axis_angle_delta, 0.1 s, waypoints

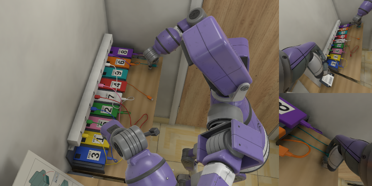R 369 -464 857, 1 5 -100, -9 -99 -5, 5, tips 18 32 106, 18 61 107, 6 43 74, -10 40 66. L 391 233 1265, 0 0 -100, -71 70 0, 5, tips 17 -32 106, 18 -62 108, 6 -43 74, -10 -41 66. Base. Camera 256 595 2078, 10 -57 -82, -98 -17 0

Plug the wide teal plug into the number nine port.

right position: -0.1 -0.1 -0.3; rotation: -0.39 -0.89 0.24 0.1; gripper: 0.5; thumb: 0.0 0.0 0.0; index: 0.0 -0.1 0.1; middle: 0.0 0.0 0.0; ring: 0.0 0.0 0.0
left position: 0.0 0.0 0.0; rotation: 0.23 0.19 0.95 0.7; gripper: 0.6; thumb: 0.0 0.0 0.1; middle: 0.0 0.0 -0.1; ring: 0.0 0.0 0.0
base: 0.0 0.0 0.0
